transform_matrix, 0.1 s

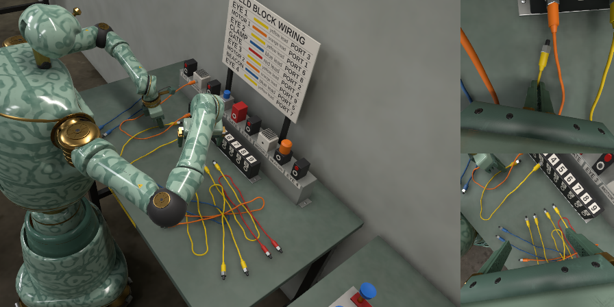R 411 -316 1072, 16 30 -94, 89 -46 0, 110. L 463 16 865, 24 -6 -97, -30 -95 -1, 4. Base. Camera -125 -1019 1937, 49 51 -71, 79 -60 12
right matrix: 0.429 0.890 0.156 0.411 0.836 -0.457 0.305 -0.316 0.342 0.000 -0.940 1.072; gripper: 0.110
left matrix: 0.923 -0.302 0.239 0.463 -0.296 -0.953 -0.063 0.016 0.247 -0.013 -0.969 0.865; gripper: 0.004
base: 0.000 0.000 0.000

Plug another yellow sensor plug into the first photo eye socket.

right matrix: 0.429 0.889 0.156 0.411 0.836 -0.457 0.304 -0.316 0.342 0.000 -0.940 1.072
left matrix: 0.925 -0.302 0.232 0.441 -0.296 -0.953 -0.063 0.025 0.240 -0.011 -0.971 0.865; gripper: 0.000
